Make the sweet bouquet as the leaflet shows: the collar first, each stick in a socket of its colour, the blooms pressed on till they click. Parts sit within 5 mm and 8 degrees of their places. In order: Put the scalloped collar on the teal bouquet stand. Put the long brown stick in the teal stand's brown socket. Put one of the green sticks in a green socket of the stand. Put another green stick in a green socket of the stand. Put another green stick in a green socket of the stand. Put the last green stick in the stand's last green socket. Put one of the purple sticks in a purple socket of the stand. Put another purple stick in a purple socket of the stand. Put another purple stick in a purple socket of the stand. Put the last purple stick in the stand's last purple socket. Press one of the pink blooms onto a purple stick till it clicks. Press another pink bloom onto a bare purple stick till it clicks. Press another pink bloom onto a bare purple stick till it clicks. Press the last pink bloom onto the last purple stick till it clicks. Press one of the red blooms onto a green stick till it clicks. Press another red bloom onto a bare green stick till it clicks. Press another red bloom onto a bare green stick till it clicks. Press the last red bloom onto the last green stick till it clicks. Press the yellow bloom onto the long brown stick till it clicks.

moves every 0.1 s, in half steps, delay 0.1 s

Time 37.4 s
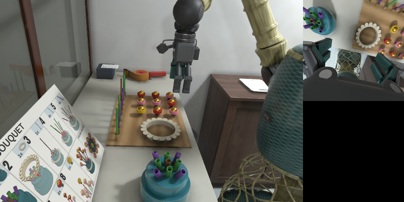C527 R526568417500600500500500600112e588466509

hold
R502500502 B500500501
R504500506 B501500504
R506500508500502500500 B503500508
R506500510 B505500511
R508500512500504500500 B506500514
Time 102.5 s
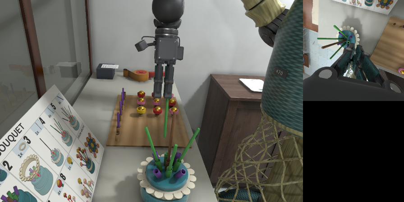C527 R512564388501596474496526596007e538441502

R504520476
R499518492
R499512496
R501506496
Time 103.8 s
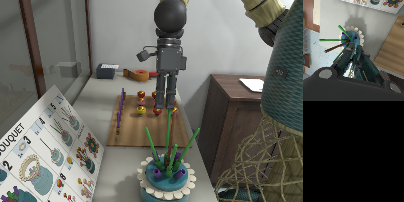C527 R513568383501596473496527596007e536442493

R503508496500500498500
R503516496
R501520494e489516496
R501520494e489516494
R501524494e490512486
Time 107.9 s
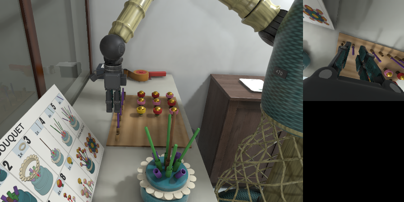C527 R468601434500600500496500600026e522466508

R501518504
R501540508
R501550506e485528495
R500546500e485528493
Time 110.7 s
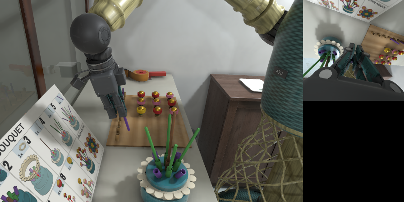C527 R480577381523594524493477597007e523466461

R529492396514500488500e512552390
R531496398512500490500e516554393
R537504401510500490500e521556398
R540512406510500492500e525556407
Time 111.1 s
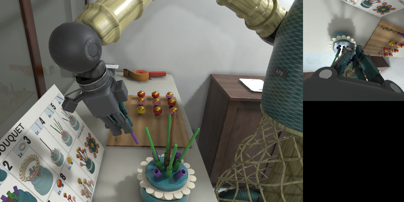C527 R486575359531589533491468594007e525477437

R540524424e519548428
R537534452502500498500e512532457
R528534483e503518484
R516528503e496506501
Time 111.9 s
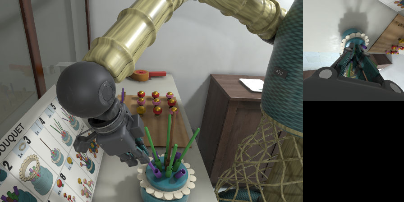C527 R496585346534587537490465593007e529488422

R500500500
hold
hold
R503504505
R506510509502500500500
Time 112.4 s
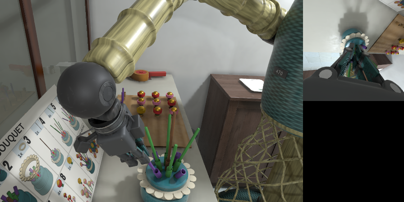C527 R496585346534587536490465593007e529488422

R508516510
R509518508
R510522510
R510524512
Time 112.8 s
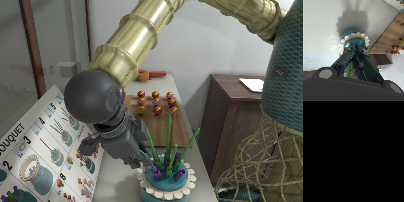C527 R498588347534586537490464593007e528488423

R510526512
R510524510
R505514505
R502504502
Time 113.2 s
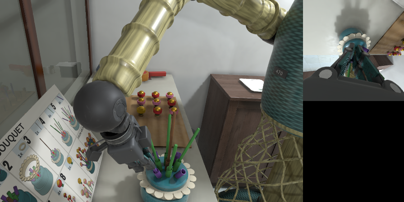C527 R500594350534586537490464593007e528489424

hold
hold
R500498500500500500519
hold
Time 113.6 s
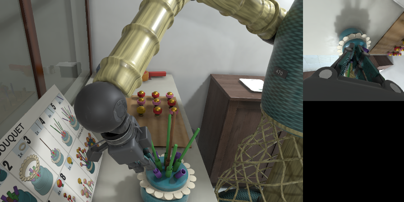C527 R500594350534586537490464593007e527489424

hold
hold
R500498498
R495482493e500500500
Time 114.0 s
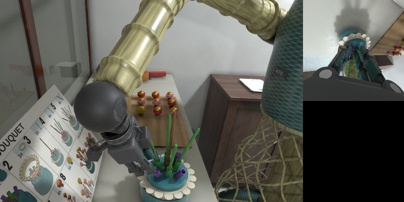C527 R500594350534586537490464593026e527489424

R486464485e504496499
R474444485e507490495
R467432494500500502500e506482501
R461436525497498504500
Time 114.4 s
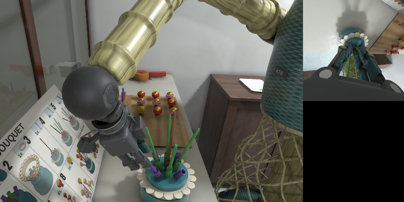C527 R496585348534586537490464593026e528488424

R457450559495498503500
R457468588493500505500
R463484601493502507500e480446598
R468496606490500508500e480448606
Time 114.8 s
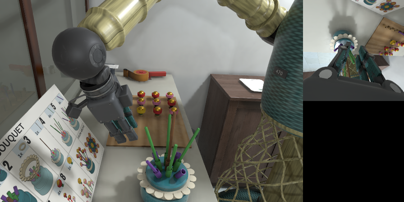C527 R487576362530589534491468594026e526478434

R470504608488500510500e484452607
R472506609488500512500e490454610
R474510607488500512500e494460609
R476514607488500512500e498464608
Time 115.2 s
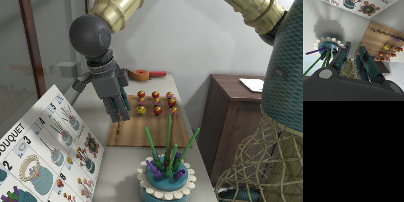C527 R481577382524593526493475596026e523467458

R478516610488500512500e502470610
R478518608486500512500e504476611
R478520608486500512500e506480609
R480524608488500512500e509486605
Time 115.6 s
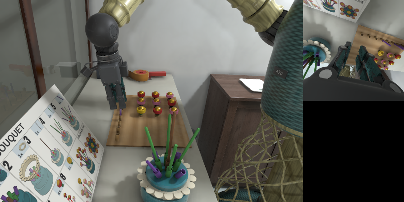C527 R476580406515597516495484599026e523461482

R482524607488500512500e514492602
R482526607490500512500e514498600
R482528607490500510500e515504596
R483532605490500508500e514510592
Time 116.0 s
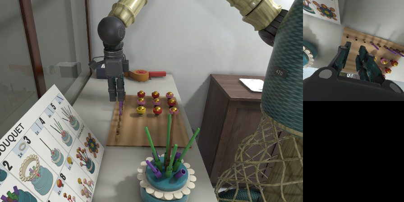C527 R472586429506600507496493600026e526459505

R483536603493500507500e513516586
R482538596495500505500e511520573
R486540585497500504500e508522558
R491536557e501520537
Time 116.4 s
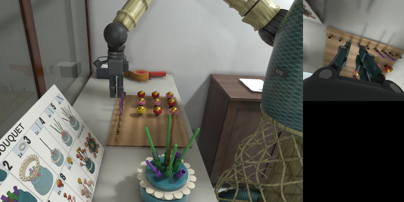C527 R468595454501600500496500600026e529462524

R497530530e497516516
R498522510
R500512502
R500504500
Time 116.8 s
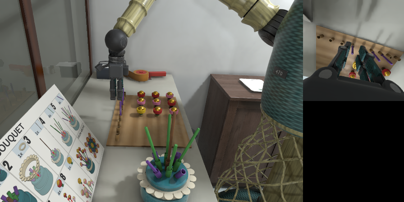C527 R467601460500600500496500600026e528466529

hold
hold
hold
R500520498
R500540500500502500500
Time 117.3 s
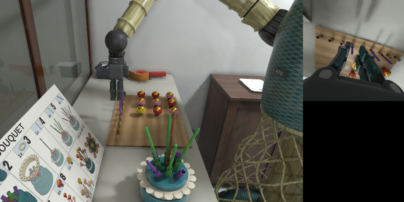C527 R467601460500600500496500600026e528466529

R500550500e481528490
R502544500
R502526500
R502508498
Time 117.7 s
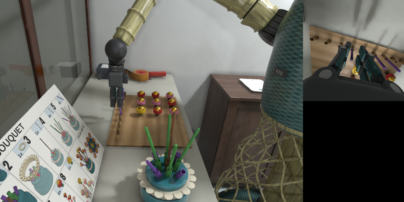C527 R467611460501600500497500600026e525471526

hold
R500498498500500500474
hold
hold
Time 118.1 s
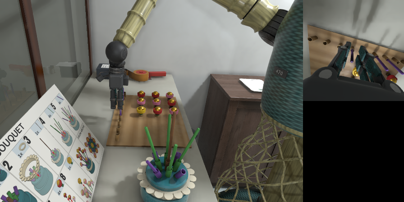C527 R467612460500600500497500600025e524472526

hold
hold
Re500518522
Re499534538
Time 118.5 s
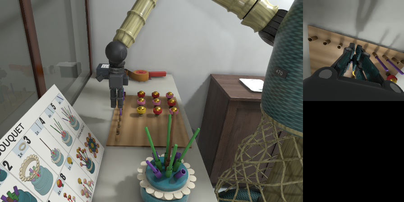C527 R467612460500600500497500600007e524472526

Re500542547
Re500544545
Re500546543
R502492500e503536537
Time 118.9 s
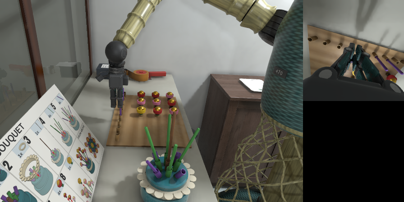C527 R467612460501600500497500600007e524480535

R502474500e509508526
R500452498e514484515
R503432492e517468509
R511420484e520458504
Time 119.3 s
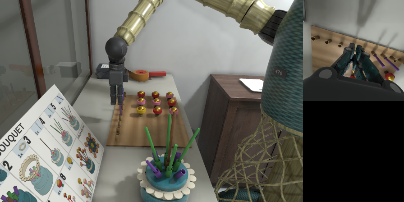C527 R467606460500600500497500600007e526482541

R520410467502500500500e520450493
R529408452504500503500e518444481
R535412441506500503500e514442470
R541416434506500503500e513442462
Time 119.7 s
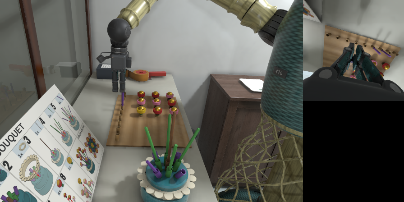C527 R471588454499600501497499600007e530471540

R543420431505500505500e515440454
R544424429507500505500e514440448
R546430425507500507500e513442441
R549434422507500507500e514442435
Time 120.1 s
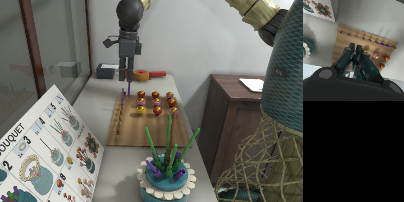C527 R480570440495600506497494600007e534458530

R551438420509500508500e515442428
R552442416509500508500e516446422
R552450414508498510500e520448416
R555456412508498510500e520452412
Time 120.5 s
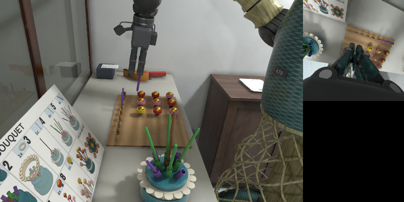C527 R491557422488599512497488599007e537446515

R557460411508500510500e521456406
R557466409508500510500e522460400
R556472407508500510500e525466397
R558480407508500510500e526472393
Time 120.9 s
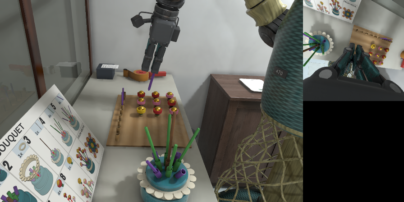C527 R503548403480596519498481598007e542435494

R558490407508500510500e529478389
R558496405508500510500e529486387
R559506403509500508500e527496385
R556516405507500507500e527502385
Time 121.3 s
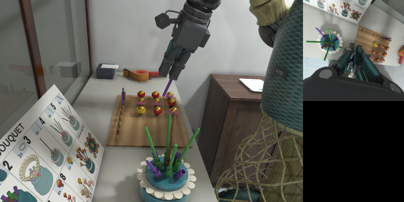C527 R514545385474593524500475597007e548431470

R554528408506500509500e525512389
R553540410507498507500e511532394
R550552416505498507500e506542399
R543562420503500507500e513542399
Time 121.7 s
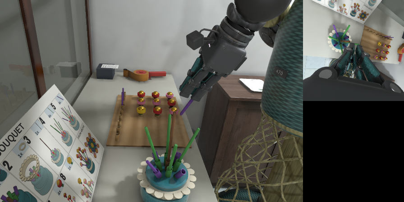C527 R528551362468589531502468595007e553434445

R535576429503500505500e510550402
R527586444503500505500e477574427
R510592467e438598462
R494586489500498502500e440586483
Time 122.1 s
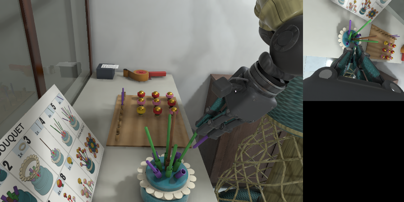C527 R536567347464587534503464593007e553446425

R489564504e465552492
R492536509e482524501
R495518507e480520507
R493510507e480520509
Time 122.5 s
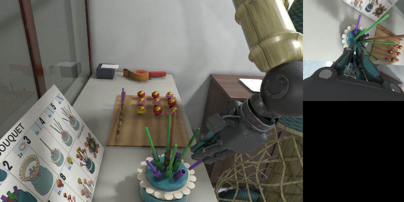C527 R534581346463586534503464593007e544459422

hold
R500502502
hold
hold
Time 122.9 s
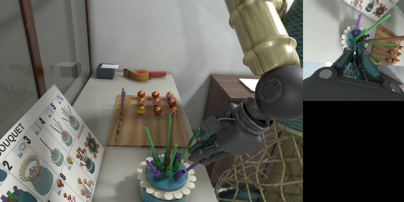C527 R533582347463587534503464593007e541462423

R495504505
R490510510
R490514510
R492518509
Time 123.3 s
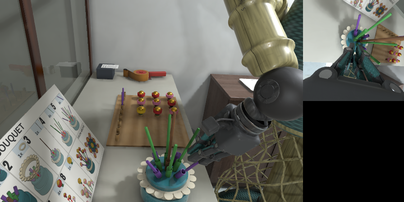C527 R532583348463587534503464593007e541462424

R492522509
R490526510
R488528510e487518504
R490526510
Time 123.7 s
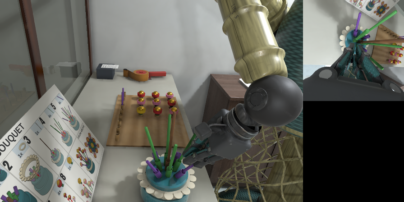C527 R530588350463587534503464593007e540464424

R495514507
hold
hold
R500500500
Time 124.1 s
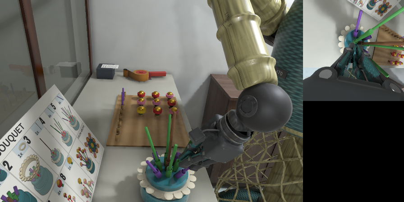C527 R529591351463587534503465593007e538466424

R500500500500502498519
R500500500
R500500500500500500500
hold
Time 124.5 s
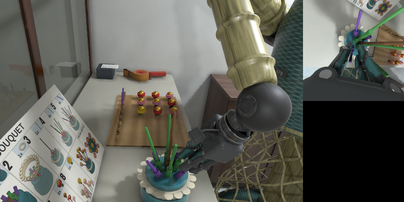C527 R529591351464587534503465593020e538466424

R502496498
R507482493
R517462487
R528436483e515470505
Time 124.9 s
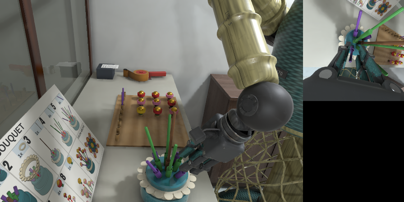C527 R529590351464587534503465593026e539465424

R533418488e517460515
R530418514498500498500e514448537
R522428545e503446560
R508444577497500495500e491450584
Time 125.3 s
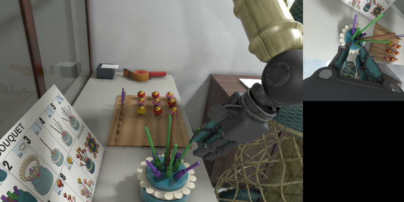C527 R536574349464587533503465594026e542456428

R494462599495502493500e483456603
R482480609495502493500e475468613
R475492611495500493500e472482617
R470502608496500491500e472492619
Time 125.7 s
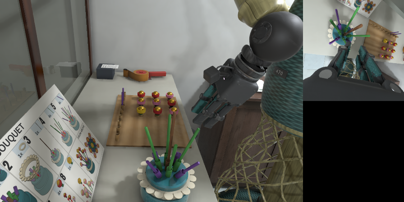C527 R536565368467589530501469595026e539446449

R466506608494502491500e474498621
R462510607494502491500e475506626
R458514604494500491500e477514626
R457518602492500490500e483520627
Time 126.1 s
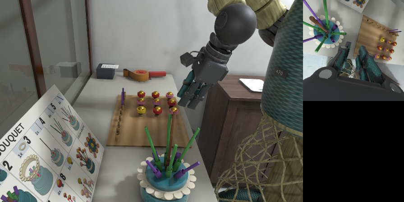C527 R528566392473593525500474596026e534446476

R455518600492500490500e489524628
R453520599492500490500e493530627
R450520596492500490500e498536624
R448522594492502490500e502540620
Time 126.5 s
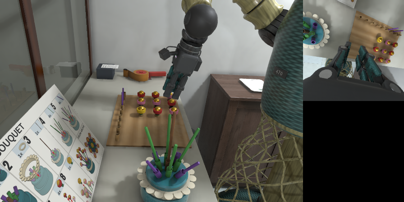C527 R520570411479596520498480598026e531451504

R446524594492502490500e507544617
R444526593492500490500e512546612
R443528591494500491500e515546606
R443528589493500493500e517548595
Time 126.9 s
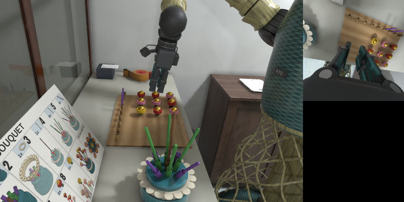C527 R507576434487599512497488599026e532461531

R441528587493500493500e519548587
R439530586493500493500e520550579
R438532584493500493500e520548569
R436534584495500493500e517546560
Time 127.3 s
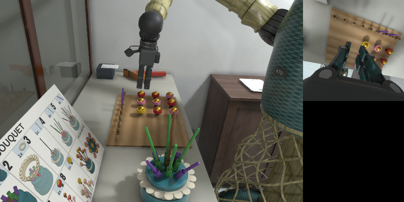C527 R496581451493600507496493600026e536472550

R434534581497500495500e513544549
R433536579496500497500e511542541
R433536575496500497500e507538530
R436538570498500498500e500538520
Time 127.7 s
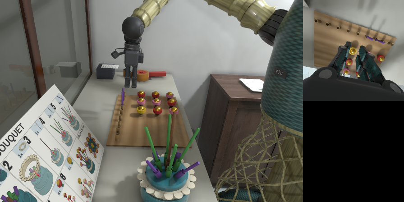C527 R480590471499600501496499600026e539482562

R440538558
R458534539
R478526518
R493518505
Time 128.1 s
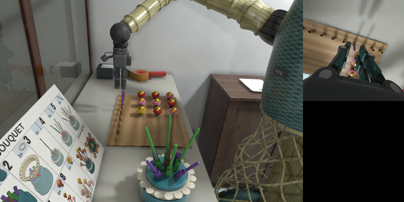C527 R467598484501600500496500600026e539489565

R498510500
R500504500
R500502498500500500500
hold
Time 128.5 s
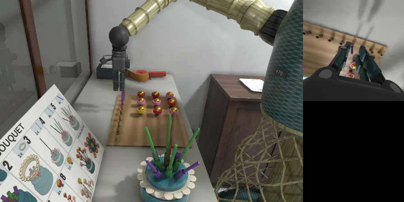C527 R466601485500600501496499600026e538490564

R500498498
hold
hold
R500518498
R501538496498502500500e489522496
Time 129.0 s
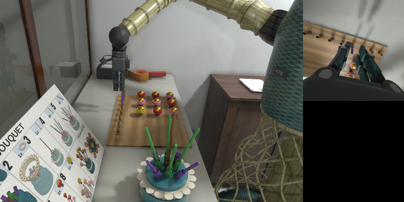C527 R466602485500600500496500600026e538490564

R501548496e487528495
R500544500e489522494
R502526500
R500508498500500500500
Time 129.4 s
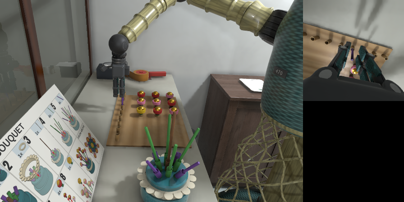C527 R466611485501600500497500600026e536494563

hold
R500498498500500500474
hold
hold
